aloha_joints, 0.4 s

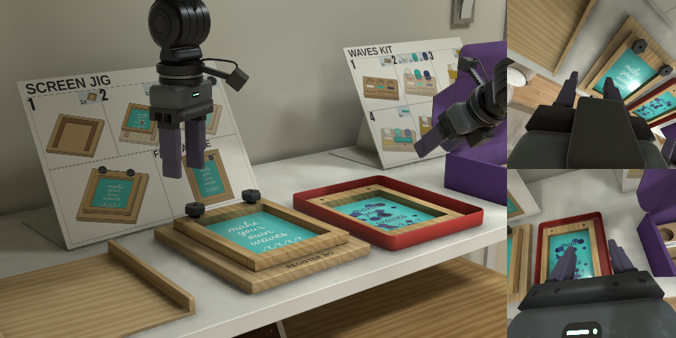R joints 36 65 -101 123 38 -48 -121, 412 -247 136, 76 8 -64, 11 -99 1, 60. L joints 100 42 -131 113 -56 -6 -170, 406 246 167, 0 0 -100, 55 -84 -1, 50. Torso joints 687. Base. Camera -548 622 450, 85 -44 -27, -46 -89 -1
[1.747, 0.733, -2.287, 1.974, -0.973, -0.099, -2.971, 0.53, 0.634, 1.134, -1.764, 2.145, 0.656, -0.844, -2.114, 0.64, 0.687, 0.000, 0.000, 0.000]

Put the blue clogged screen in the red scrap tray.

done
